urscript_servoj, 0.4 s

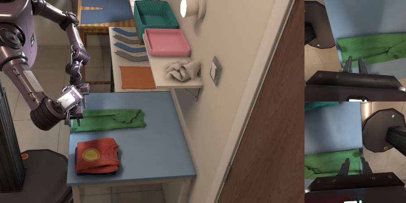R joints 48 47 -98 114 -44 -37 48, 291 -90 48, 8 22 -97, -100 3 -8, 35. L joints 45 33 -88 109 -55 -44 47, 329 7 81, 16 -24 -96, 98 -11 19, 19. Torso joints 830. Base. Camera 407 -1314 1203, 17 76 -63, 99 -15 9
servoj([0.8303, 0.8259, -1.7158, 1.9862, -0.7675, -0.6512, 0.8356]) # right
rq_move(174) # right
servoj([0.7936, 0.5808, -1.5371, 1.9065, -0.9640, -0.7720, 0.8227]) # left
rq_move(212) # left
set_torso([0.830])
set_base([0.000, 0.000, 0.0000])

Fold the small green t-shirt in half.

servoj([0.8320, 0.8269, -1.7143, 1.9888, -0.7711, -0.6513, 0.8386]) # right
servoj([0.8203, 0.6276, -1.6055, 1.9556, -0.9849, -0.7130, 1.0081]) # left
set_torso([0.829])
set_base([0.000, 0.000, 0.0005])
